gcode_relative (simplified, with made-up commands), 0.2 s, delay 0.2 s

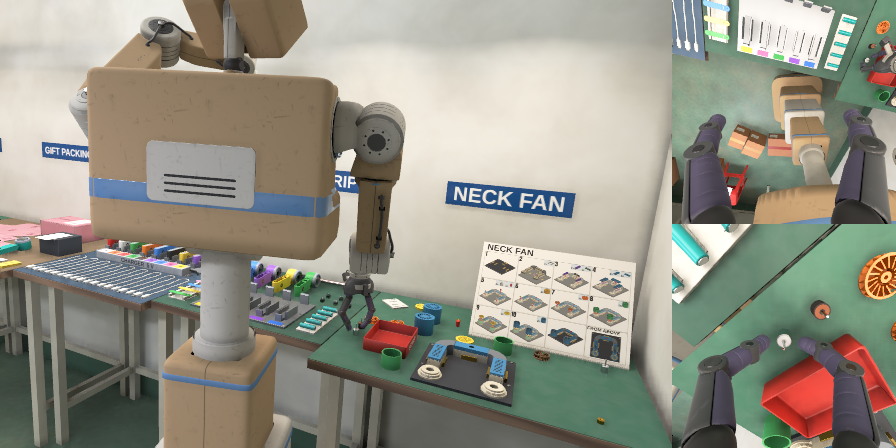R 419 -234 31, 0 0 -100, 58 -81 0, 30, tips 0 -23 146, 0 23 147. L 393 117 458, 0 0 -100, 0 -100 0, 126, tips 0 75 146, 0 -74 147. Base. Camera -834 -339 558, 97 14 -18, 16 -99 7

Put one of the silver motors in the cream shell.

T1 G91 G1 X-0.4 Y0.2 Z-0.6 A0.0 B0.0 C0.0 S30.2
